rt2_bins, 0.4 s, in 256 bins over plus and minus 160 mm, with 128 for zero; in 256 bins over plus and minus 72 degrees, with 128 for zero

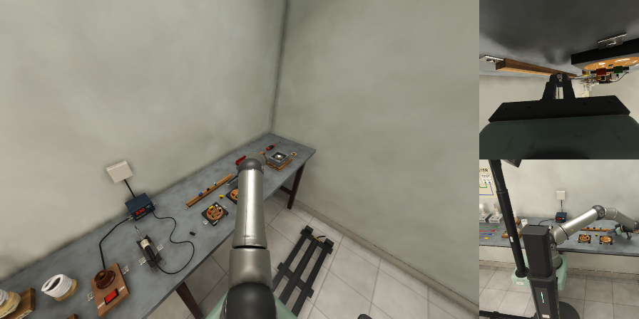R 518 -399 838, 40 74 -53, -88 47 -2, 12. Base. Camera -8 86 1522, 56 -59 -58, -73 -68 0

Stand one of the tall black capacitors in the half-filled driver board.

0 118 131 150 82 131 126 254 128 128 128
